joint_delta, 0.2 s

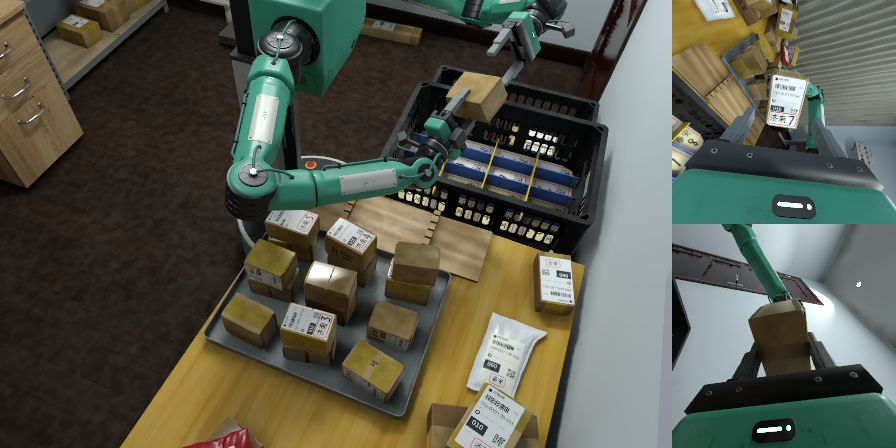R joints 83 75 -95 117 37 41 -65, 536 -210 1112, 28 90 32, -46 -17 87, 63. L joints 73 17 -50 87 118 -70 24, 572 -97 1150, -29 -90 -33, -47 -17 87, 84. Torso joints 572. Base. Camera 628 -1222 1916, -24 57 -79, 92 38 0

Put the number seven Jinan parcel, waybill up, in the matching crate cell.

R500500500500501501499496 L500492496499494506502500 B500500500
